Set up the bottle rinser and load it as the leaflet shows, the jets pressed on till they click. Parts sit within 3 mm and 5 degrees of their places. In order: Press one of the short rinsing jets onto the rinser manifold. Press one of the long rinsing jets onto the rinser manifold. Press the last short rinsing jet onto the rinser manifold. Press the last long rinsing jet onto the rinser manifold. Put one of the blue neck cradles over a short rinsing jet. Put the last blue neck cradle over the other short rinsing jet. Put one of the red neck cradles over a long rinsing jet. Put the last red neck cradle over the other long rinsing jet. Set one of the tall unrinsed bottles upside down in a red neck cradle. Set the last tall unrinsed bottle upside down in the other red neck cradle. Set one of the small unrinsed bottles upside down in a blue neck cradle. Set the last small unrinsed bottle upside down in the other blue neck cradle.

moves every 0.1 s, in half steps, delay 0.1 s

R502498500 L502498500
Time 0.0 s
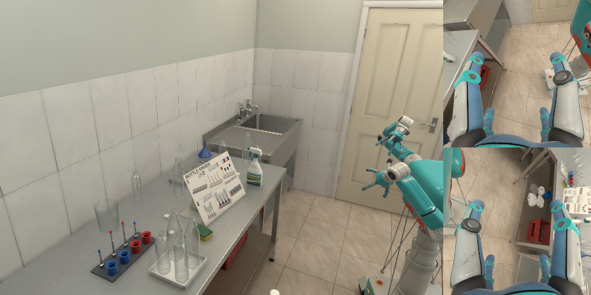C523 R763686695442567453433493574126t500427623i572500623m500572623r428500623e800697774 L694687587504567574590466527126t500573623i573500623m500427623r427500623e732699509

R502494500 L502494500
R502488500e510490500 L502488500e498494502
R502480500e516480502 L502478500e498488504
R504470500e516470502 L504468500e498478504
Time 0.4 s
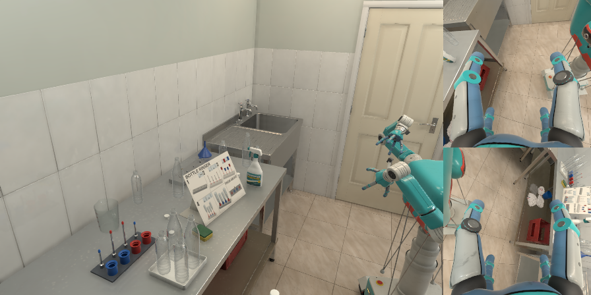C523 R763685695442567453433493574126t500427623i572500623m500572623r428500623e801696774 L694686587504567574590466527126t500573623i573500623m500427623r427500623e732698510

R504462500e514464502 L504462500e500468502
R502458498e514458500 L502458500e500464504
R500450498e520450498 L500450498e496460506
R502452500e518452500 L500450500e498464508
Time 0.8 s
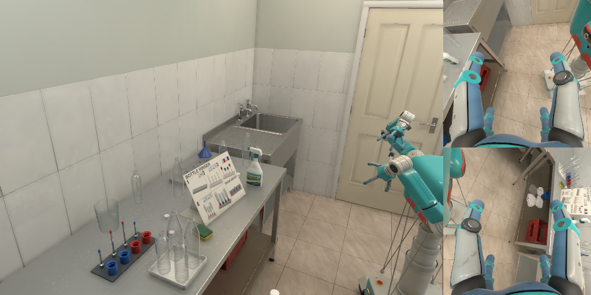C523 R763677695442567453433493574126t500427623i572500623m500572623r428500623e804689774 L694678587504567574590465527126t500573623i573500623m500427623r427500623e731692511

R502452500e514454500 L502452500e498462506
R502454500500500502500e510456500 L502456500e502462502
R500456500e508458500 L502456500e502460500
R502454500e508456500 L502454500e502458502
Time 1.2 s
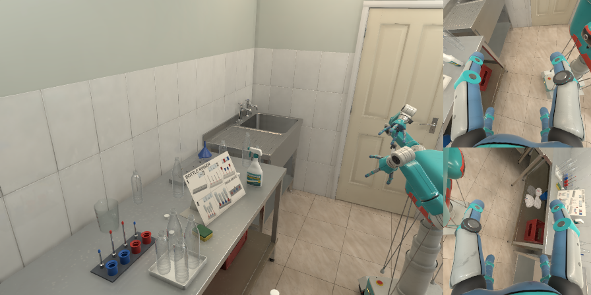C523 R763667695442567453433493574126t500427623i572500623m500572623r428500623e808678774 L694668587504567574590465527126t500573623i573500623m500427623r427500623e731683512

R502452500e508452500 L500452500e502456502
R502452500e508452500 L500452500e502456502
R500454500e506454500 L502452500e502458502
R500452500e506452500 L502452500e500458502
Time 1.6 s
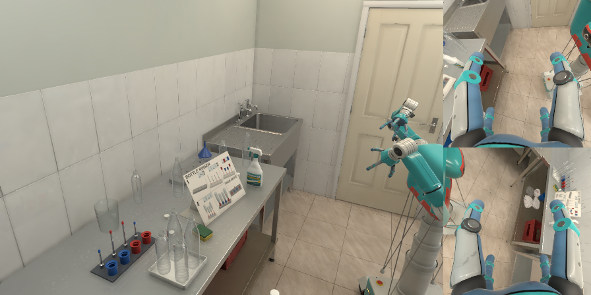C523 R763657695442567453433493574126t500427623i572500623m500572623r428500623e810668774 L694658587504567574590466527126t500573623i573500623m500427623r427500623e731673513

R502452500e506452500 L502452500e502456502
R502452498e506452500 L500452498e502456502
R502452498e506452500 L500452498e502456502
R500452500e504454500 L502452500e500456502
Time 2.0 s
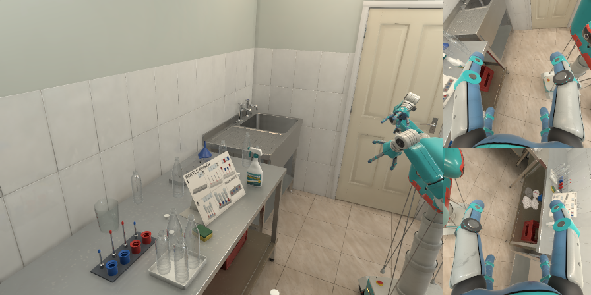C523 R763647695442567453433493574126t500427623i572500623m500572623r428500623e811657774 L694648587504567574590466527126t500573623i573500623m500427623r427500623e732664513

R500452500e504454500 L502454500e500458502
R502452500e504454500 L502454500e500458500
R502456500e502456500 L502456500e502458500
R502454500e504454500 L502452500e500456502
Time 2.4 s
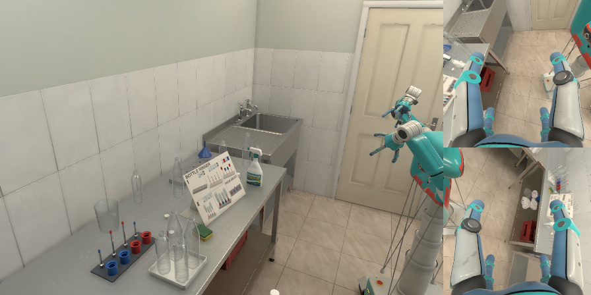C523 R763637695442567453433493574126t500427623i572500623m500572623r428500623e813647774 L694639587504567574590465527126t500573623i573500623m500427623r427500623e732654514

R500452500e504454500 L500452500e500456502
R500452500e504454500 L500452500e500456502
R502452500e502454500 L502452500e500458502
R502452500e502454500 L502452500e500456502
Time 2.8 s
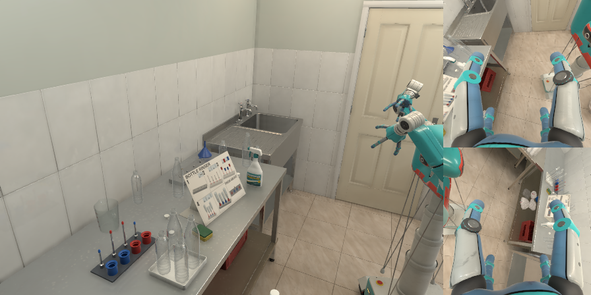C523 R763628695442567453433493574126t500427623i572500623m500572623r428500623e814637774 L694629587504567574590466527126t500573623i573500623m500427623r427500623e732645514

R502452500e502454500 L502454500e500458500
R502456500e500458500 L502456500e500458500
R502464500e498466502 L502462500e502464498
R502472500500500498500e496474502 L500472500e502472498
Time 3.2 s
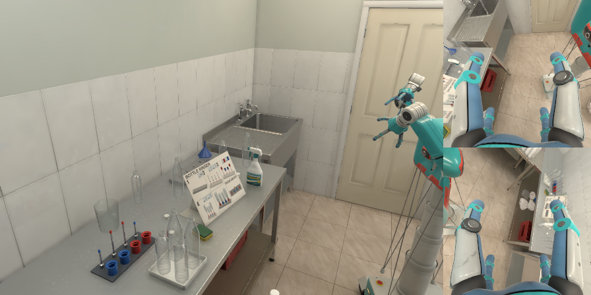C523 R763618695442567453433493573126t500427623i572500623m500572623r428500623e814628774 L694620587504567574590466527126t500573623i573500623m500427623r427500623e731636514

R502480500e500482500 L500482500e500484500
Re504490500 L502490500
hold
hold
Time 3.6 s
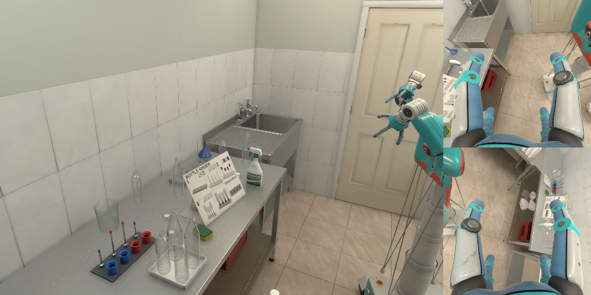C523 R763615695443567453433493573126t500427623i572500623m500572623r428500623e814623774 L694617587504567574590466527126t500573623i573500623m500427623r427500623e732632514

hold
hold
B502500500
B508500501
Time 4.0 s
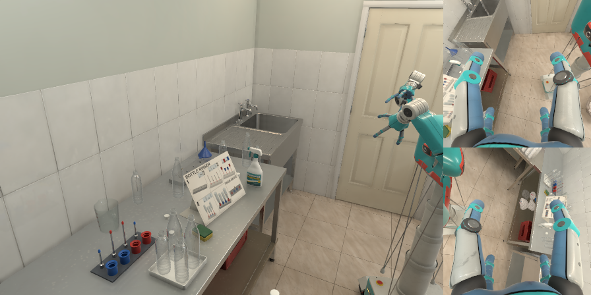C523 R763616695443567453433493573126t500427623i572500623m500572623r428500623e814623774 L694617587504567574590466527126t500573623i573500623m500427623r427500623e732631514

B517500503
R494498500 B527500505
B537500508
R492498500500500500500 B546501510
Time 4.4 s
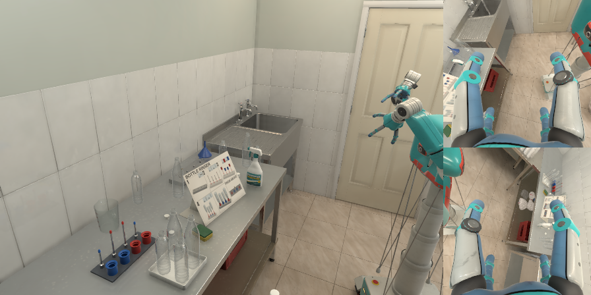C523 R754615696442567453432493573126t500427623i572500623m500572623r428500623e807623775 L686617588503567574590466527126t500573623i573500623m500427623r427500623e725631515

B553501512
B560501511
R502498500 B565501510
B567502510
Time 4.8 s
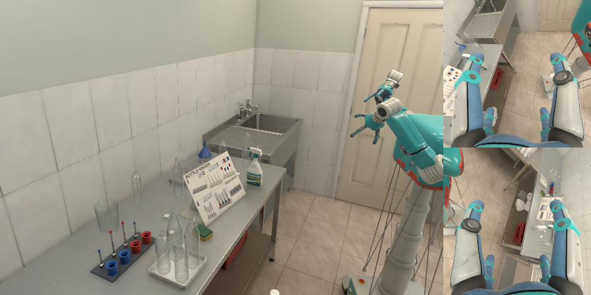C523 R728615697444567451430493571126t500427623i572500623m500572623r428500623e780623778 L663617587501567574589466530126t500573623i573500623m500427623r427500623e706631515

B569502509
L502496498 B569502506
B567502505
B562502505
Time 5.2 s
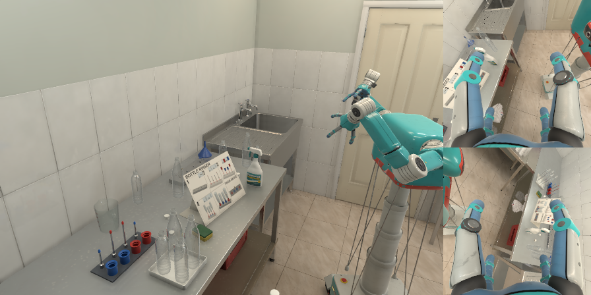C523 R695615698446567449427493568126t500427623i572500623m500572623r428500623e745623780 L635617585498567574588465533126t500573623i573500623m500427623r427500623e682631515

B558503504
B550503502
B542503497
B533503492
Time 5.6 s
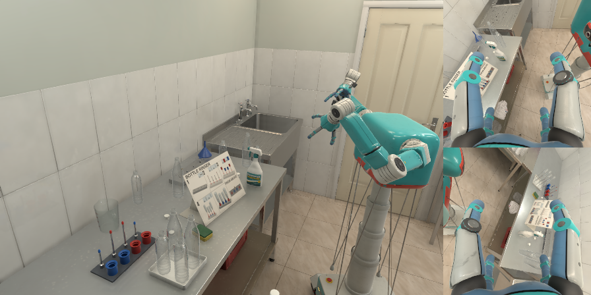C523 R669616697448567447424493565126t500427623i572500623m500572623r428500623e714623782 L613617582495567574586465537126t500573623i573500623m500427623r427500623e662631514

B523503490
B513503488
B508503493
B513503506
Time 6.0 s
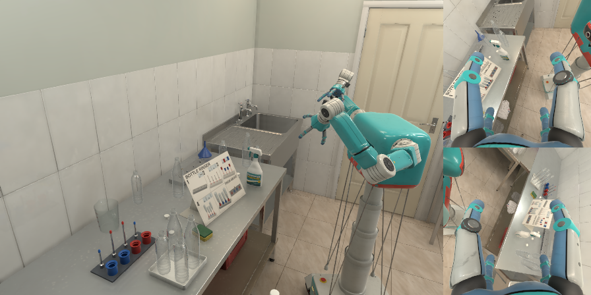C523 R661615698448567447425493565126t500427623i572500623m500572623r428500623e704623782 L605617583495567574586465537126t500573623i573500623m500427623r427500623e652631514

B525503523
R488500497 L490502495 B538503535
B548502541
B557502554
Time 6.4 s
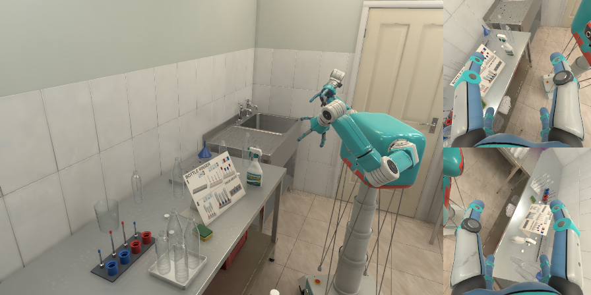C523 R644615691453567443419493558126t500427623i572500623m500572623r428500623e684623779 L599617571488567574583466544126t500573623i573500623m500427623r427500623e651631509

R500498502 B561503561
L499498496 B563505561
B561506560
B557506553
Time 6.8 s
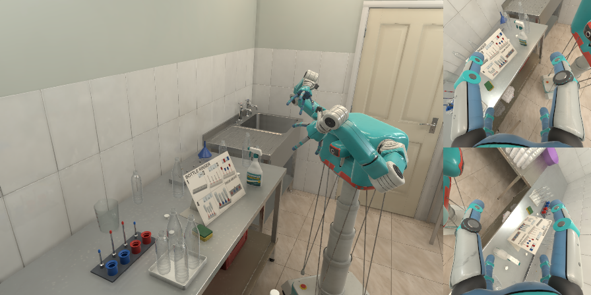C523 R607615674466567434409493540126t500427623i572500623m500572623r428500623e631623769 L588617547474567570572466560126t500573623i573500623m500427623r427500623e651631497

B550508536
B541509520
L505496503 B530510507
R509496505 L504496505 B517511494
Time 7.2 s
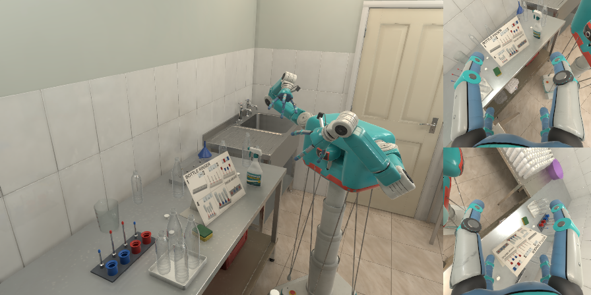C523 R581616656477567430403493525126t500427623i572500623m500572623r428500623e586623752 L583617528463567564561465571126t500573623i573500623m500427623r427500623e655631488

R512496507
L511494509
hold
hold
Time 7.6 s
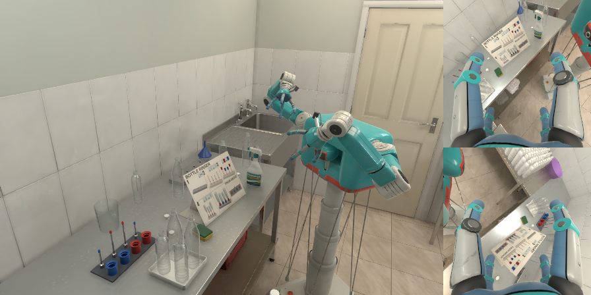C523 R581615657476567430404493527126t500427623i572500623m500572623r428500623e583623751 L579617529464567565563466570126t500573623i573500623m500427623r427500623e650631486

hold
hold
hold
hold
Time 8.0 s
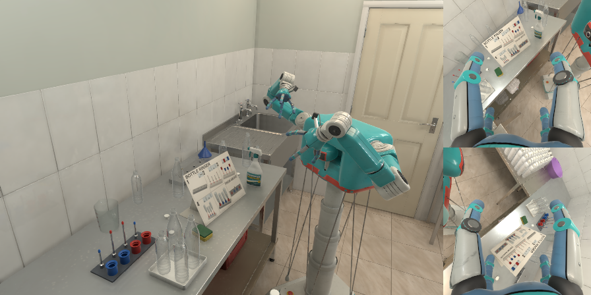C523 R580615657476567430404493527126t500427623i572500623m500572623r428500623e583623751 L578617528464567565563465570126t500573623i573500623m500427623r427500623e650631486

hold
B500500500
B504500505
B515500517
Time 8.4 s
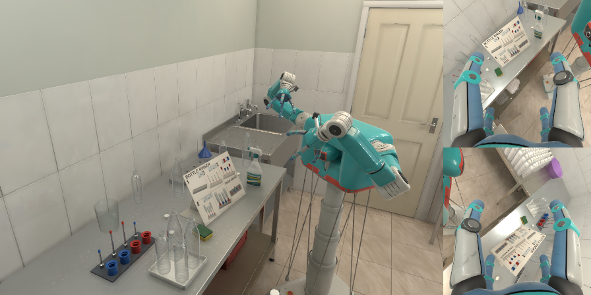C523 R580615657475567430404493527126t500427623i572500623m500572623r428500623e583623751 L579617528464567565563466570126t500573623i573500623m500427623r427500623e649631486

B528501532
L495502490 B541501540
B551500549
R496500499 B558500560
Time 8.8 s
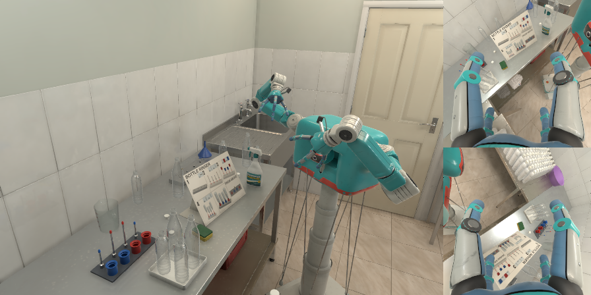C523 R566615640483567428402493516126t500427623i572500623m500572623r428500623e562623737 L578617513457567561554466577126t500573623i573500623m500427623r427500623e653631480

B560502565
B557503562
B551504553
R503496503 B541505535
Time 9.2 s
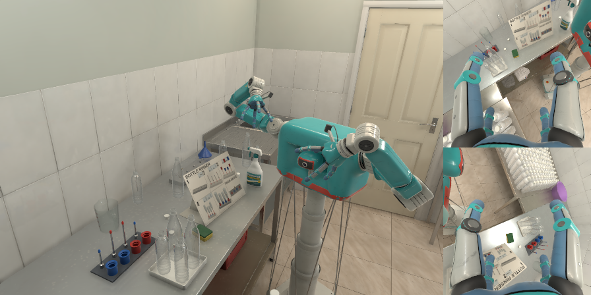C523 R541616609499567426400493495126t500427623i572500623m500572623r428500623e519623705 L580617487445567550537465586126t500573623i573500623m500427623r427500623e659631471

B527507511
R507496510 L503496508 B512508491
L508494511 B508509486
B514508500
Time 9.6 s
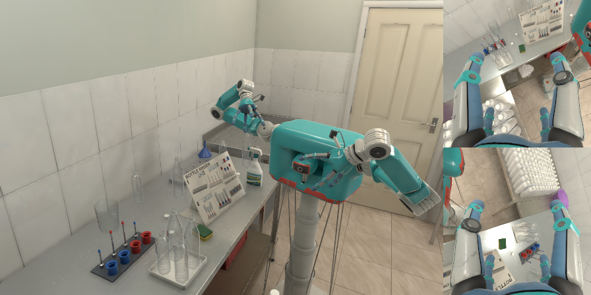C523 R532616596504567426401494488126t500427623i572500623m500572623r428500623e500623685 L580617477442567547531465588126t500573623i573500623m500427623r427500623e662631466

B526508510
B538507510
B547505512
B554504519
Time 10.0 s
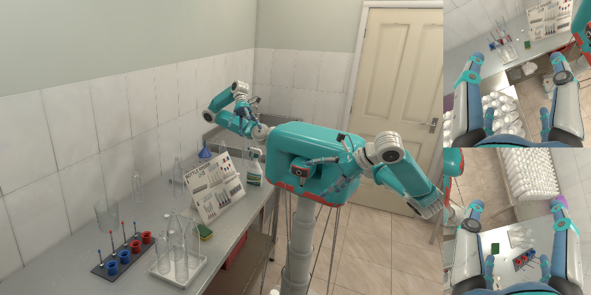C523 R525615579510567426402493481126t500427623i572500623m500572623r428500623e487623668 L581617464438567542524465591126t500573623i573500623m500427623r427500623e663631460

B560505524
R502496496 L503498498 B562506526
B562506527
B559505525
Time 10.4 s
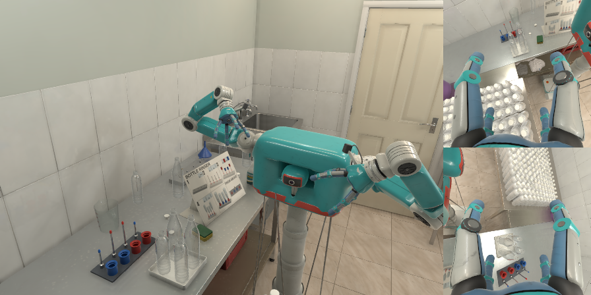C523 R510615548518567428405493469126t500427623i572500623m500572623r428500623e463623633 L580617441434567534513465593126t500573623i573500623m500427623r427500623e662631447

B554506517
L500496506 B545507510
R504498505 B534507502
B523508494
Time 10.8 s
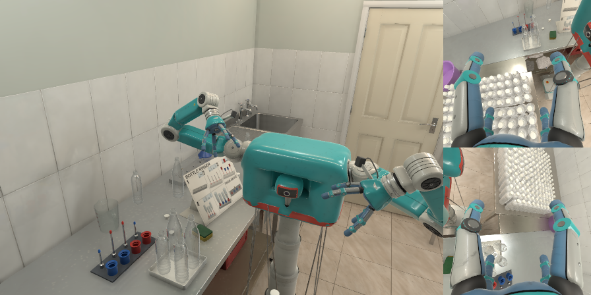C523 R500615520526567431409493459126t500427623i572500623m500572623r428500623e443623598 L581617421431567527503465594126t500573623i573500623m500427623r427500623e663631436

R504496511 B510509484
hold
hold
hold
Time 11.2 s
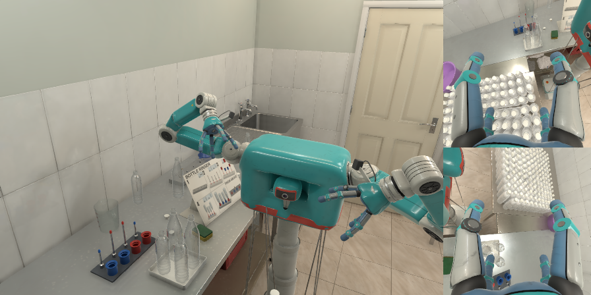C523 R498615519525567430408493461126t500427623i572500623m500572623r428500623e441623594 L577617419431567528505466594126t500573623i573500623m500427623r427500623e659631430

hold
hold
hold
hold
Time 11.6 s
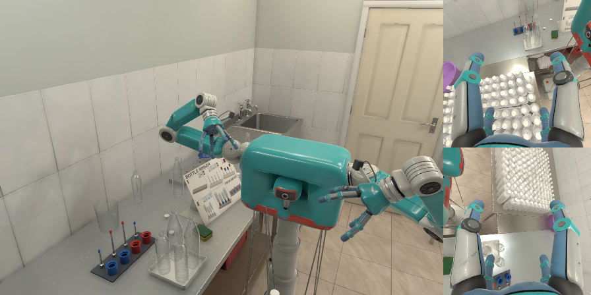C523 R498615519525567430408493461126t500427623i572500623m500572623r428500623e441623594 L577617418431567528505465594126t500573623i573500623m500427623r427500623e659631430

hold
hold
B500500500 E499501
E484510
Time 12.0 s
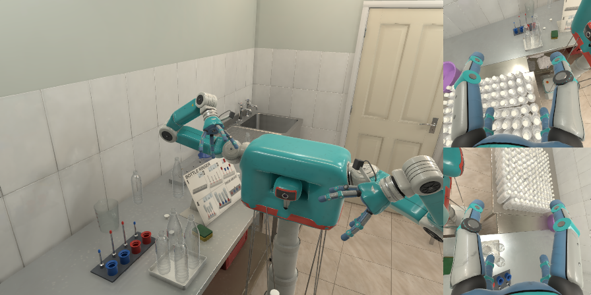C523 R498615519525567430408493461126t500427623i572500623m500572623r428500623e441623594 L577617418431567528505466594126t500573623i573500623m500427623r427500623e659631430

E456528
E422549
E392569
E375579
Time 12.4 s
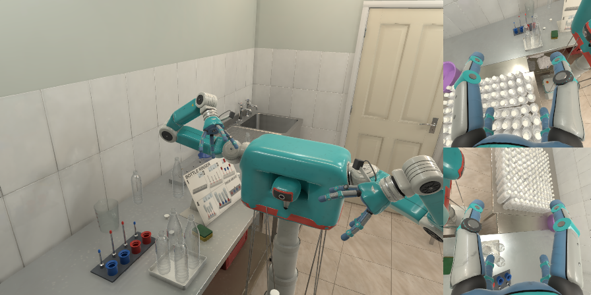C523 R498615519525567430408493461126t500427623i572500623m500572623r428500623e441623594 L577617418431567528505466594126t500573623i573500623m500427623r427500623e659631430

E375579
E391569
E423549
hold
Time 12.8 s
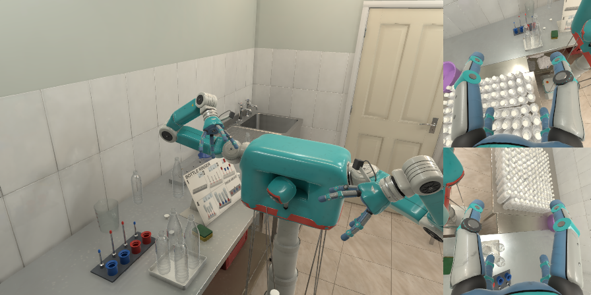C523 R498615519525567430408493461126t500427623i572500623m500572623r428500623e441623594 L577617418431567528505466594126t500573623i573500623m500427623r427500623e659631430

hold
hold
hold
hold
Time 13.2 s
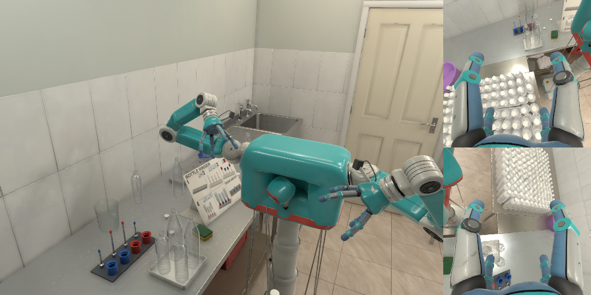C523 R498615519525567430408493461126t500427623i572500623m500572623r428500623e441623594 L577617418431567528505466594126t500573623i573500623m500427623r427500623e659631430

hold
hold
R495476502501504503500t500508500i492500500m500492500r508500500
R486456503502512505500t500512500i488500500m500488500r512500500
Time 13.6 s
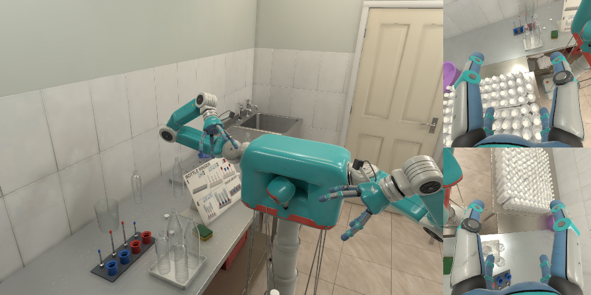C523 R498615519525567430408493461126t500428623i572500623m500572623r428500623e441623594 L577617418431567528505466594126t500573623i573500623m500427623r427500623e659631430

R461450501505520509500t500511500i489500500m500489500r511500500
R433456500508528512500t500508499i490500499m500490499r510500499
R408476496510532513500t500506500i490500500m500490500r510500500
R396498495511532511500t500505500i489500500m500489500r511500500
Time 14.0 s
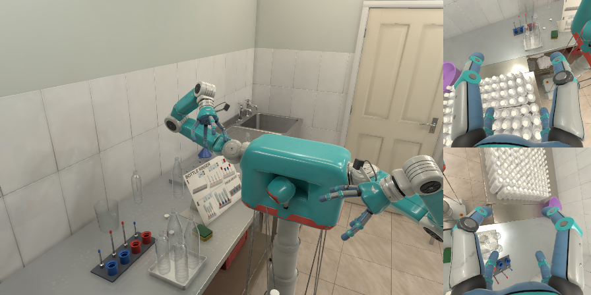C523 R490606519511571430404489473104t500441623i559500624m500559624r441500624e447613600 L578617418431567528505466594126t500573623i573500623m500427623r427500623e659631430

R394514494511530511500t500506500i488500500m500488500r512500500
R394524494511530509500t500507500i489500500m500489500r511500500
R398532496512530507500t500508500i489500500m500489500r511500500
R399538496512528507500t500508500i488500500m500488500r512500500
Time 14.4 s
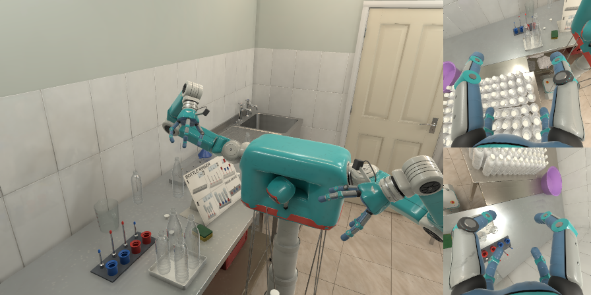C523 R464610518488577437402482497081t500450623i544500623m500544623r456500623e445616598 L577617418431567528505466594126t500573623i573500623m500427623r427500623e659631430

R402542495513526505500t500508500i488500500m500488500r512500500
R405546494513524505500t500509500i489500500m500489500r511500500
R405550494511524505500t500512500i494500500m500494500r506500500e496524505
R406554497512524503500t500512500i496500500m500496500r504500500e503512514
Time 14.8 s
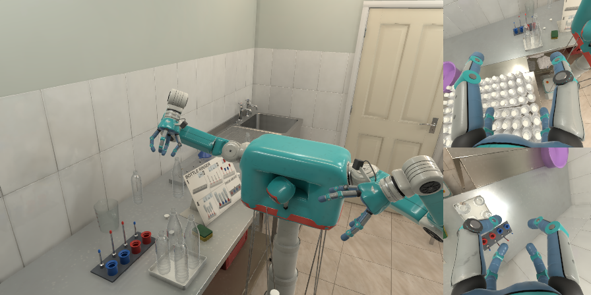C523 R442620517474582448403478513057t500460623i531500624m500531624r469500624e442624596 L577617418431567528505466594126t500573623i573500623m500427623r427500623e659631430

R409558499513524501500t500502499i496500499m500496499r504500499
R413560496511522500500t500504498i490500497m500490497r510500497
R414562494509522499500t500502499i498500499m500498499r502500499
R415566495509522499500t500506500i495500499m500495499r505500499
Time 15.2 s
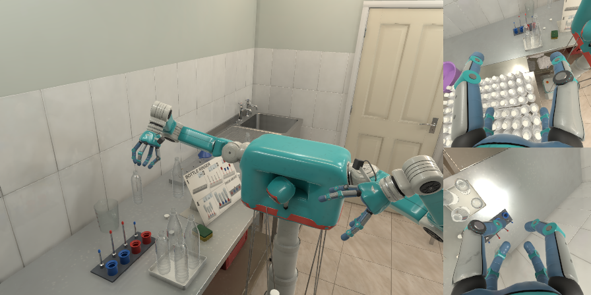C523 R422633516466585460407476527042t500468622i524500622m500524622r476500622e442626598 L577617418431567528505466594126t500573623i573500623m500427623r427500623e659631430

R417570495511520500500t500508499i493500498m500493498r507500498
R422572495509520499500t500509498i490500496m500490496r510500496
R424574494507520499500t500499501i506500502m500506502r494500502
R426578495508518497500
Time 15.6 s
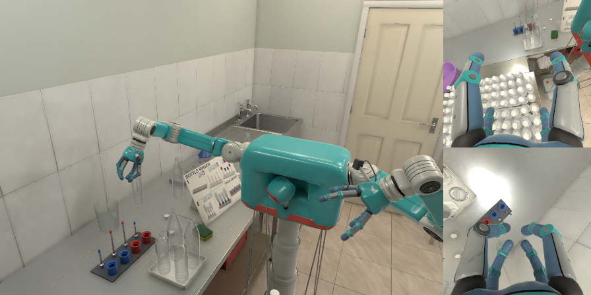C523 R406646516462588470411474538028t500476621i518500620m500518620r482500620e441627596 L577617418431567528505466594126t500573623i573500623m500427623r427500623e659631430

R430582496508518497500
R434586496508518497500
R439588496508516497500i502500500m500502500r498500500e489560459
R442588497506514496500
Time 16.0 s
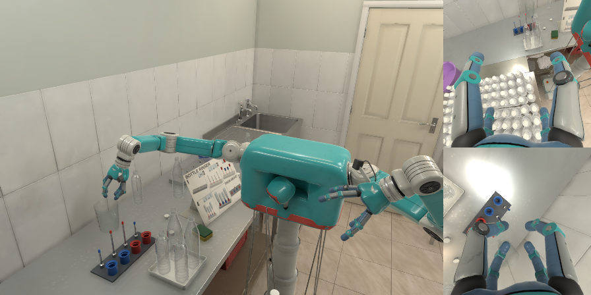C523 R389667515462591482417474549041t500472623i527500623m500527623r473500623e438637589 L577617418431567528505466594126t500573623i573500623m500427623r427500623e659631430

R445594496506514496500
R451594499505514498500
R458600497503514497500
R462598497503514497500
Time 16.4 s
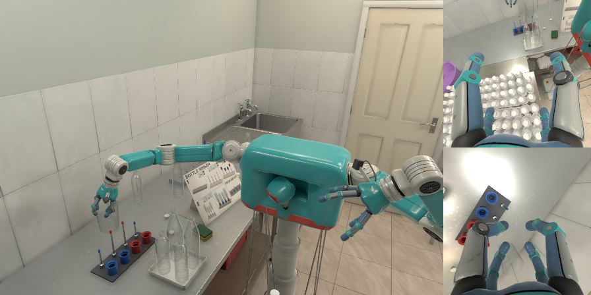C523 R379685514463592489421475555042t500472623i528500623m500528623r473500623e437649580 L577617418431567528505466594126t500573623i573500623m500427623r427500623e659631430

R468602499503512497500
R474604500503510497500
R483602499502508496500
R489596500501508498500
